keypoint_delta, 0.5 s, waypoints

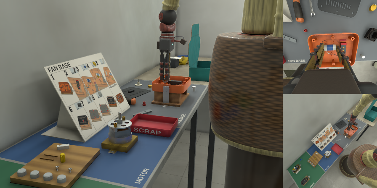R 122 289 1375, 0 100 0, 35 0 94, 45. Base. Camera 414, 0 27 96, 100 0 0

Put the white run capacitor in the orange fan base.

R500519499503500510496500492 B500499500
